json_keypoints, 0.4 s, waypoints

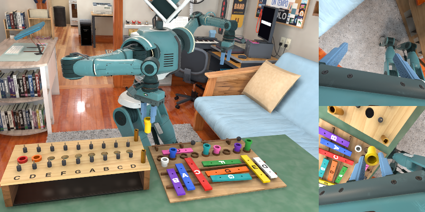R 252 -425 217, 0 0 -100, -100 5 0, 31. L 283 387 294, 0 0 -100, 0 -100 0, 110. Base. Camera 755 -1245 704, -44 80 -41, 86 51 6
{"right": {"points": [251.3, -425.5, 337.5, 277.4, -426.4, 217.6, 226.1, -423.9, 217.4]}, "left": {"points": [282.6, 386.8, 413.9, 282.6, 321.8, 293.9, 282.6, 451.8, 293.9]}, "base": [0.0, 0.0, 0.000]}

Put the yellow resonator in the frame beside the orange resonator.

{"right": {"points": [198.9, -497.8, 358.6, 221.3, -498.7, 238.5, 176.1, -496.5, 238.6]}, "left": {"points": [282.5, 386.7, 414.0, 282.5, 321.7, 294.0, 282.6, 451.7, 294.0]}, "base": [-0.1, 0.0, 0.000]}
